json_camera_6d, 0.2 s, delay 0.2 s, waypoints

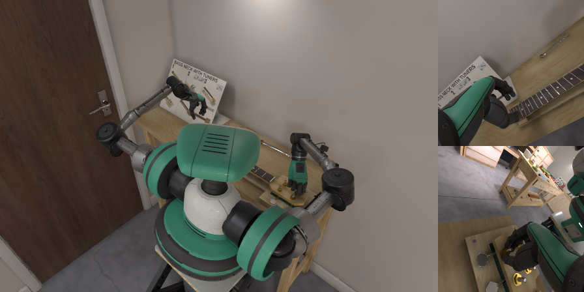R 335 187 1262, -2 76 65, -7 65 -76, 12, tips 15 30 125, 24 59 126, 7 55 126, -10 40 66, -21 39 60. L -100 -148 1410, -1 76 65, -68 47 -56, 33, tips 15 -23 124, 23 -71 125, 6 -71 125, -10 -40 66, -21 -39 60. Base. Camera 1890, 0 -76 -65
{"right": {"position": [0.335, 0.187, 1.262], "rotation": [0.997, 0.061, -0.046, -0.074, 0.649, -0.757], "gripper": 0.012, "thumb": [0.015, 0.030, 0.125], "index": [0.024, 0.059, 0.126], "middle": [0.007, 0.055, 0.126], "ring": [-0.010, 0.040, 0.066], "little": [-0.021, 0.039, 0.060]}, "left": {"position": [-0.100, -0.148, 1.410], "rotation": [0.729, 0.448, -0.517, -0.684, 0.470, -0.558], "gripper": 0.033, "thumb": [0.015, -0.023, 0.124], "index": [0.023, -0.071, 0.125], "middle": [0.006, -0.071, 0.125], "ring": [-0.010, -0.040, 0.066], "little": [-0.021, -0.039, 0.060]}, "base": [0.000, 0.000, 0.000]}

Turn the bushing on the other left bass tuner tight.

{"right": {"position": [0.337, 0.188, 1.265], "rotation": [0.994, 0.080, -0.080, -0.113, 0.655, -0.748], "gripper": 0.000, "thumb": [0.017, 0.047, 0.120], "index": [0.022, 0.049, 0.123], "middle": [0.006, 0.049, 0.123], "ring": [-0.010, 0.040, 0.063], "little": [-0.021, 0.039, 0.057]}, "left": {"position": [-0.099, -0.148, 1.411], "rotation": [0.723, 0.451, -0.523, -0.691, 0.465, -0.554], "gripper": 0.034, "thumb": [0.015, -0.021, 0.125], "index": [0.024, -0.071, 0.125], "middle": [0.006, -0.071, 0.125], "ring": [-0.010, -0.040, 0.066], "little": [-0.021, -0.039, 0.060]}, "base": [0.000, 0.001, 0.001]}
